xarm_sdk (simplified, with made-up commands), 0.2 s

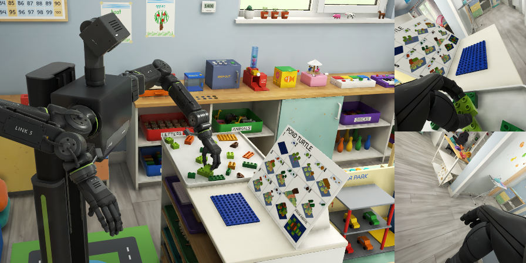R 277 -441 272, -1 0 -100, 92 -39 0, 81, tips 13 -10 103, 18 89 104, 3 90 105, -11 90 102, -24 88 86. L 395 309 65, -6 -13 -99, -89 45 -1, 26, tips 13 -21 104, 20 -60 105, 6 -59 105, -8 -36 47, -18 -35 42. Base. Camera 675 -1260 910, -19 90 -40, 97 23 5
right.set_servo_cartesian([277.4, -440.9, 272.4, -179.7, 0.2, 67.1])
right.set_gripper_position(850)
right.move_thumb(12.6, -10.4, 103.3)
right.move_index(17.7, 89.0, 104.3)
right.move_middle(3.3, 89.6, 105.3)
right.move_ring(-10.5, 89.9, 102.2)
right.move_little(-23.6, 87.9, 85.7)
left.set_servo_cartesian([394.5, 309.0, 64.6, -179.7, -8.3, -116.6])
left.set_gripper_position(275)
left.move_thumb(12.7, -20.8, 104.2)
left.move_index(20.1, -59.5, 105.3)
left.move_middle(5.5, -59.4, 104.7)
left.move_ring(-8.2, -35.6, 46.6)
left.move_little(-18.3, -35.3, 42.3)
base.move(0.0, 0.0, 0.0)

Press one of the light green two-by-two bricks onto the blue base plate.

right.set_servo_cartesian([277.4, -440.9, 272.4, -179.7, 0.1, 67.1])
right.move_thumb(12.5, -10.3, 103.3)
left.set_servo_cartesian([442.6, 266.5, 65.2, -179.3, -8.1, -127.7])
left.set_gripper_position(119)
left.move_thumb(14.7, -40.3, 98.2)
left.move_index(19.0, -49.0, 102.2)
left.move_middle(4.8, -49.9, 101.7)
left.move_ring(-8.3, -35.8, 46.5)
left.move_little(-17.8, -34.9, 42.6)
base.move(-0.2, 0.0, 0.0)
